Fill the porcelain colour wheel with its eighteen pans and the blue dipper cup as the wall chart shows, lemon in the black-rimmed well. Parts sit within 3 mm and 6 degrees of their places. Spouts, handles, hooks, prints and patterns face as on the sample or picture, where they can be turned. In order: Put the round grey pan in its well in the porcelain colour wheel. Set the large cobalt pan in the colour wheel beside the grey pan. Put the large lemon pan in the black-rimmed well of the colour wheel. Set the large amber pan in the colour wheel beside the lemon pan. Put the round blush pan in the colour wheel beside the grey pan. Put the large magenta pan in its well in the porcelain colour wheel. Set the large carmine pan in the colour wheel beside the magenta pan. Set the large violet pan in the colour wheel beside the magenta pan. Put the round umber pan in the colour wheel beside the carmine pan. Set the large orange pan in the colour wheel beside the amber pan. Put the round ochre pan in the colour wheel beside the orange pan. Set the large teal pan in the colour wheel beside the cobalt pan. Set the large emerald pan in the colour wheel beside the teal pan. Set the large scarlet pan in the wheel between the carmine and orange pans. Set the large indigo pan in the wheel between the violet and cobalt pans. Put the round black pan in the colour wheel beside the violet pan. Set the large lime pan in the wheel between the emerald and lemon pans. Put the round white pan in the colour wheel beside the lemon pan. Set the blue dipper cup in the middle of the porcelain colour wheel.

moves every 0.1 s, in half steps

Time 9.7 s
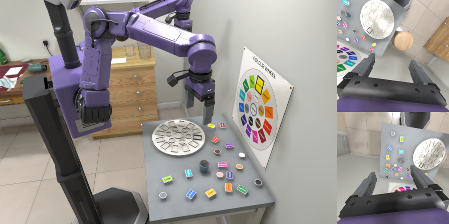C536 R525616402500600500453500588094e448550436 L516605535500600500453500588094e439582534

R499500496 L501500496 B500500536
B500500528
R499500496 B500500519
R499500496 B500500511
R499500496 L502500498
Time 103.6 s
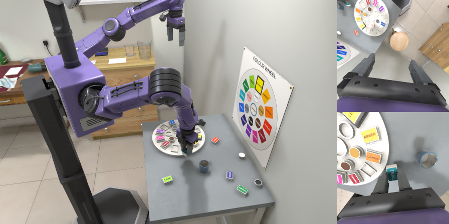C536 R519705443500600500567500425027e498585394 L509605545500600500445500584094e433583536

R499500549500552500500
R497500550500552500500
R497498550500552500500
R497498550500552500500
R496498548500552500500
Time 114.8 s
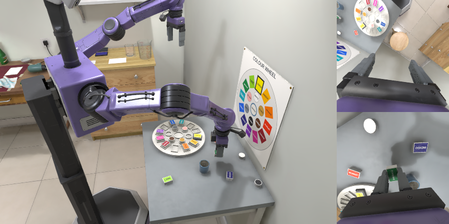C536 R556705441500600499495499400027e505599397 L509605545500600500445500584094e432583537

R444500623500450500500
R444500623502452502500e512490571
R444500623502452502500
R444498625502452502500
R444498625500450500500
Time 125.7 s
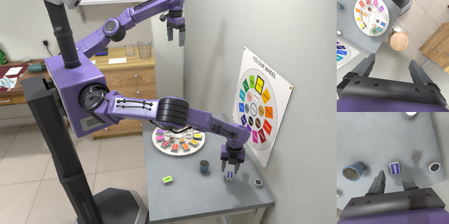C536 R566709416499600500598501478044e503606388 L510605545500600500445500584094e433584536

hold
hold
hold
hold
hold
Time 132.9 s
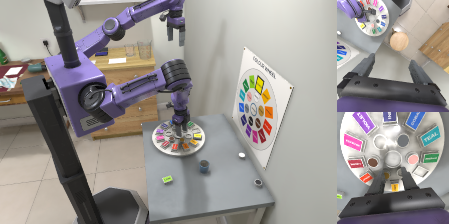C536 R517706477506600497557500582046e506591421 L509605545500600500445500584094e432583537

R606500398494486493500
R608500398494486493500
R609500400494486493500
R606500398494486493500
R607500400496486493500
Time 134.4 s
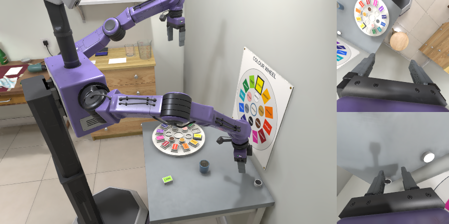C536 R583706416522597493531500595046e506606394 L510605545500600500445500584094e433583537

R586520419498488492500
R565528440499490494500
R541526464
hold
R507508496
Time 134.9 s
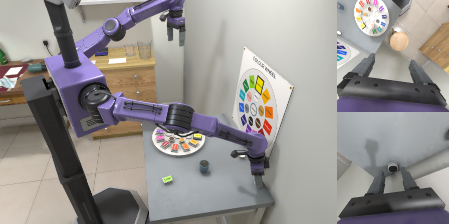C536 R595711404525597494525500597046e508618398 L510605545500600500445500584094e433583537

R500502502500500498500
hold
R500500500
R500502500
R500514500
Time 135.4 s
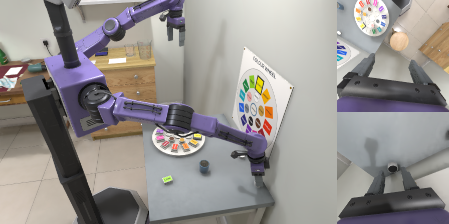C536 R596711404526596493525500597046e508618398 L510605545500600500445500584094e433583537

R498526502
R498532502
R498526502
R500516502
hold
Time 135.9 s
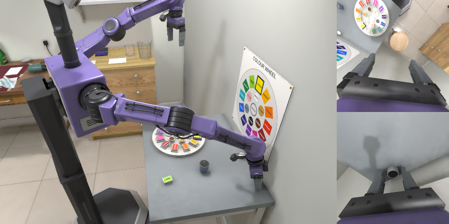C536 R595716404526596493525500597046e508622399 L510605545500600500445500584094e433583537

hold
R498500500500500500480
hold
hold
R500500500
R500498500
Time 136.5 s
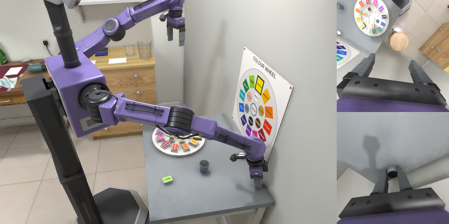C536 R595716404526596493525500597029e508622400 L509605545500600500445500584094e433583537

R498482500500500500497
R495462505
R476438522
R450430542e481408459
R422442563
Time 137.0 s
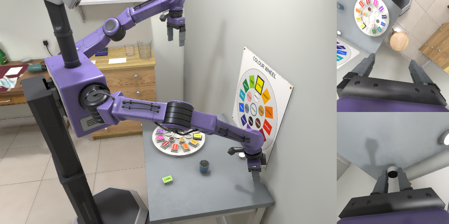C536 R591707408526596493525500597029e507614395 L510605545500600500445500584094e433583537

R403462579
R391482588
R388494593
R386500595
R384500596
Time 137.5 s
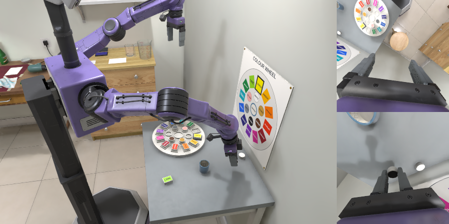C536 R570704426526596493525500597029e503599391 L510605545500600500445500584094e433583537

R384500596e494450530
R384500596
R384500596
R384500594
R386500593
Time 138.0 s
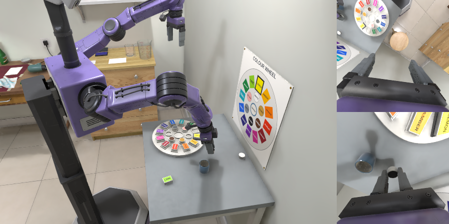C536 R547704445526596493525500597029e503590399 L509605545500600500445500584094e433583537

R386500593
R386500593
R386500595
R386500595
R386500595
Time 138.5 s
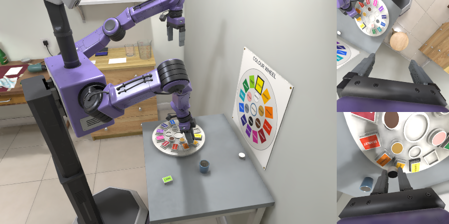C536 R524704464526596493525500597029e504586413 L509605545500600500445500584094e433583536

R386500595
R388502593
R390504592
R396508585
R417516568
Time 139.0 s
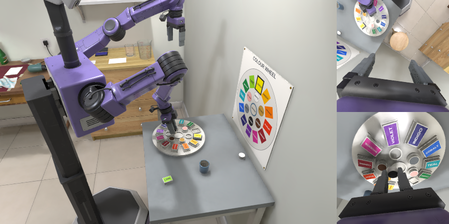C536 R502704483526596493525500597029e503587432 L509605545500600500445500584094e433583536

R443522546
R470518523
hold
hold
R500500500
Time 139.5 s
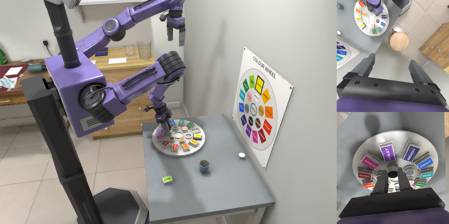C536 R497707487526596493525500597029e502590440 L510605545500600500445500584094e433583536

hold
hold
R500508502
R502516502
R502524500
R500526500
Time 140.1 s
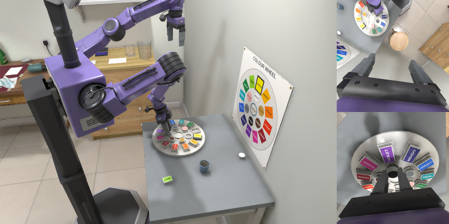C536 R497709487526596493525500597029e502592441 L509605545500600500445500584094e433583536

R500522500
R500516500502500500511
R500510500
hold
hold
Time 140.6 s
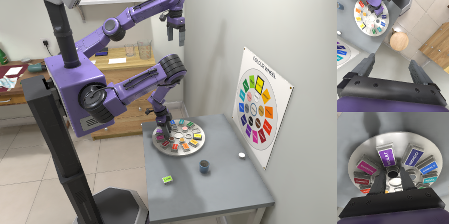C536 R497712487526596494525499597040e503594442 L509605545500600500445500584094e433583536

R500498500
R500484498
R500468492498498500500
R500462465499490504500
R502466434500482510505
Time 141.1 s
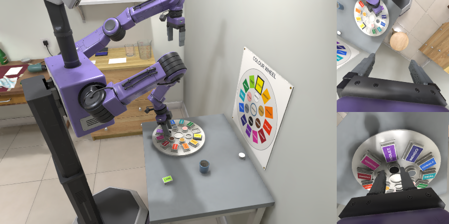C536 R497708485525597494522500597040e503591439 L509605546500600500445500584094e433583536

R503478403503476514500
R505488384504472518500
R504498374502470518500
R506500372500470518500
R508502371498470519500
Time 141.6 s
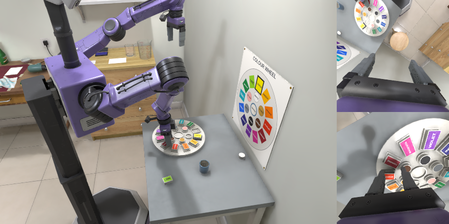C536 R499706461514599500503500600045e503585414 L510605545500600500445500584094e433583537

R509500369498470519500
R509500365498470519500
R508500361498470517500
R505500357496470517500
R498502355494470518500
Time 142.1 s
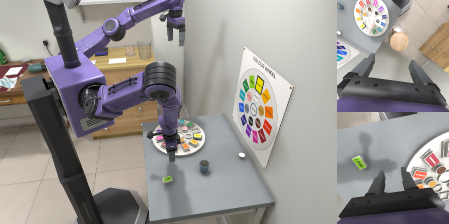C536 R500706434501600501481499598045e494580392 L510605545500600500445500584094e433583537

R487510359494468518500
R476520368493470516500
R475528397495476513500
R481530426494484510500
R491522461
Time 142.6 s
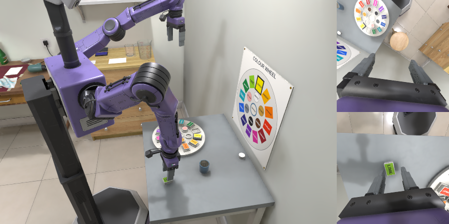C536 R496711412491600498464499593045e489577385 L509605545500600500445500584094e433583537

hold
R499504494498498500500
R500500498
hold
hold
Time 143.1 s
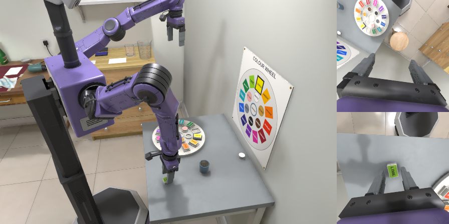C536 R495712411491600497463500593045e489578385 L509605545500600500445500584094e433583536

hold
R500512500
R500524500
R500530500
R500526500
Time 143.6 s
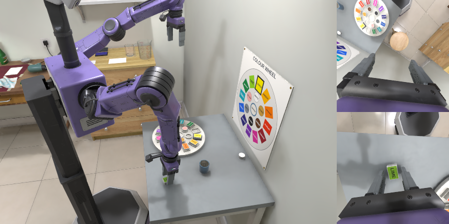C536 R496715411490599497463500593045e491581385 L509605545500600500445500584094e433583536

R500516500
hold
hold
R500500500500500500479
hold
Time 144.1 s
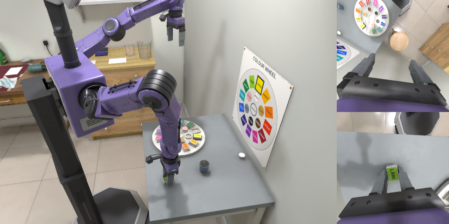C536 R496716411491599497463500593027e493583385 L509605545500600500445500584094e433583536

hold
hold
R500498500
R500482502
R502462508
R512442528
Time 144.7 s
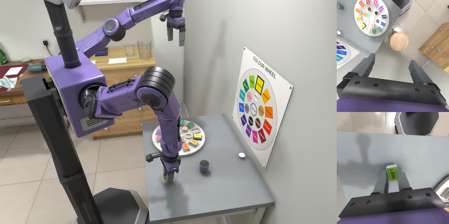C536 R496713411491600497463500593027e491581385 L510605545500600500445500584094e433583536

R525432556500502500500
R542442585
R553462607500502500500
R560482622500502500500
R563494627e554536558
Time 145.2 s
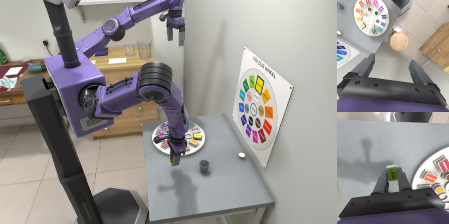C536 R505704429491599496465501594027e491578389 L509605545500600500445500584094e433583536

R564498631502504500500e555536572
R564500631
R562500632502504500500
R562500632
R564500631
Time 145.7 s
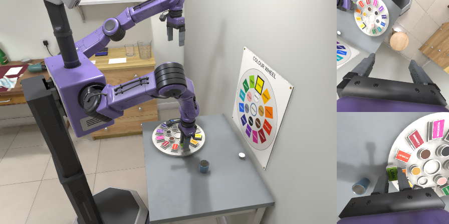C536 R518704455490599496467501594027e502585405 L509605545500600500445500584094e433583536

R565500633502502500500e528536598
R565500633502504500500
R565502633
R562504630
R558510620502502498500
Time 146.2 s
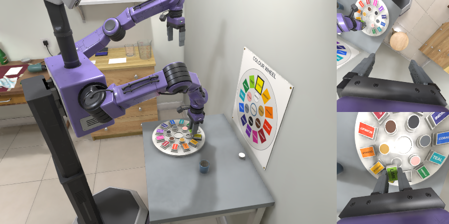C536 R531704482489599496468500595027e507594425 L509605545500600500445500584094e433583536

R545516592
R532522562
R520518532
hold
R505504503
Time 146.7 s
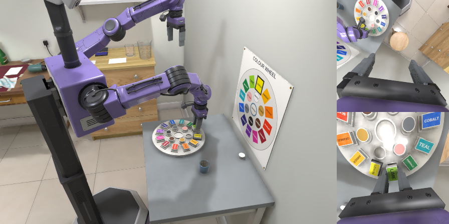C536 R536707492490599497469500595027e507603436 L510605545500600500445500584094e433583536

hold
hold
hold
R500508498500502500500
R498514498
R498522498
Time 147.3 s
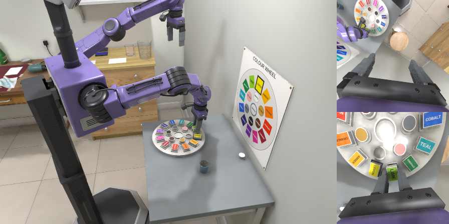C536 R536709492490599497470500595027e507603436 L509605545500600500445500584094e433583536

R498524500
R500522500
R500518500500500500511
hold
hold
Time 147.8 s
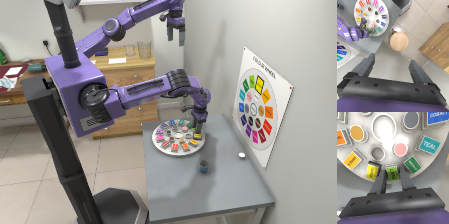C536 R536713492490599497470500595038e508606437 L510605545500600500445500584094e433583536

R500502500
R500498500
R500484500e496484501
R507468494500502498500
R529460473501510494500
R557464450504518489508
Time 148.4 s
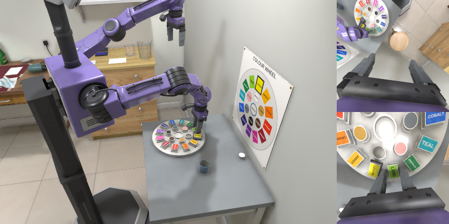C536 R537709491491600497471500596038e507603436 L509605546500600500445500584094e433583536

R582476426503526487500
R599488412505530485500
R608496404502532483500e507500449
R610500404502532481500e506504454
R608500404500532482500e506510462
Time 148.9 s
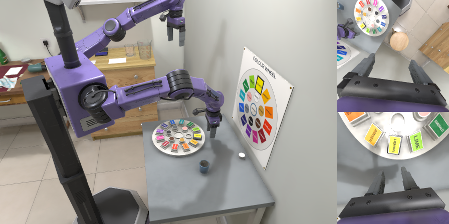C536 R556706475502600500490500600046e509601425 L510605545500600500445500584094e433583536

R608498404500532482500e506516464
R609498400500532482500e506520470
R609500402500532480500
R605508403498532480500
R597516411496530482500
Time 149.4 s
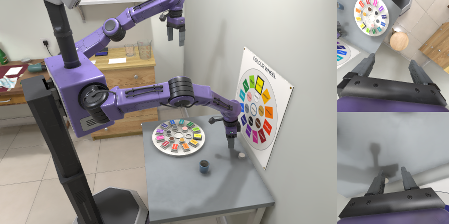C536 R578706455514599499513500599046e510606419 L510605545500600500445500584094e433583536

R574524430496524484500
R553528453497518488500
R527522475
hold
R503504497
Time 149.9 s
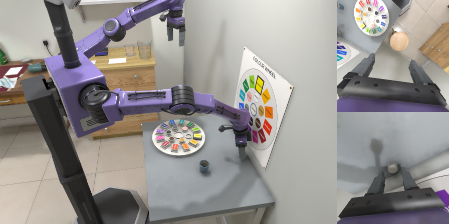C536 R588711445521598495525500597046e511614419 L510605545500600500445500584094e433584536

hold
hold
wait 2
R498514502
R498526502
R498532500
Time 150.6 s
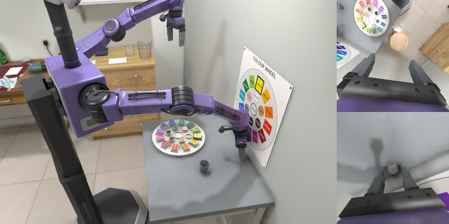C536 R588713445521598495525500597046e511615420 L509605545500600500445500584094e433584536

R500528500
hold
hold
hold
R498500500500500500480
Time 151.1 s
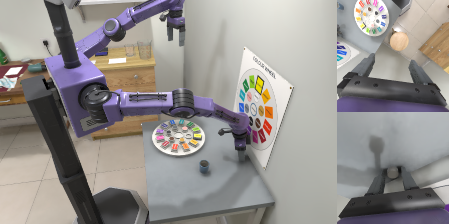C536 R588716445521598495525500597046e511618420 L510605545500600500445500584094e433584536

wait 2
R500500500
R500498500500500500497
R500484500
R495464503
R476442514500506500500
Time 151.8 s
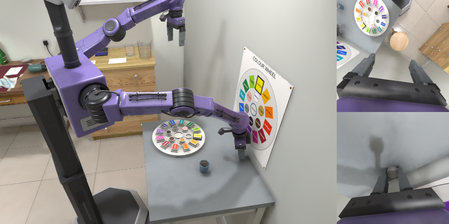C536 R588714445521598495525500597029e511616420 L510605545500600500445500584094e433584536

R451432527500510500500
R423442542500516500500e487404497
R403458552500518500500e482406510
R391478561500520500500
R385490565498520502500
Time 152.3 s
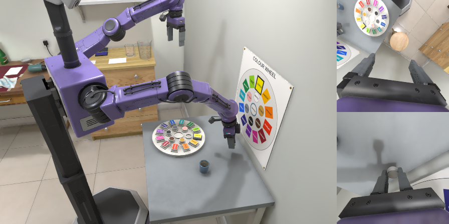C536 R574704453521597493534499594029e508599419 L509605545500600500445500584094e433583536

R381498566498520502500
R380500566498520502500
R380500566500520500500
R380500566500520500500e473456561
R380500566500520500500e470460566
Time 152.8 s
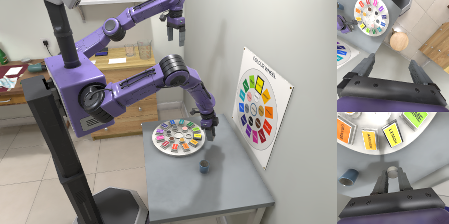C536 R550704467520597490547500588029e504588429 L510605545500600500445500584094e433583536

R380502566500520502500e468466569
R383504565500520502500
R392508559500520502500
R416516546500516500500
R443522529500512500500
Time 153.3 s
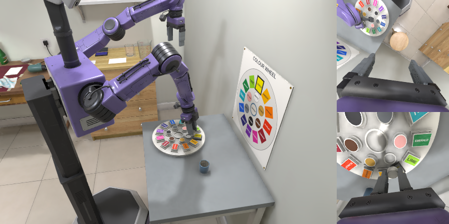C536 R528705479518597487559500581029e498583442 L509605545500600500445500584094e432583537

R471518517
hold
hold
hold
R500500500
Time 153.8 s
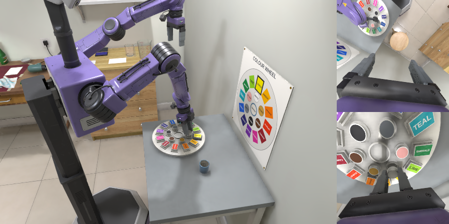C536 R524707481518598487561500579029e497584445 L510605545500600500445500584094e432583537

hold
R500504500
R500510498
R500518498
R500524498
R500526500
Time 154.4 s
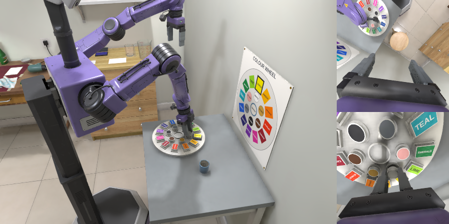C536 R524709481518598487561500579029e498586446 L509605545500600500445500584094e432583537

R500522500
R500514500
hold
hold
hold
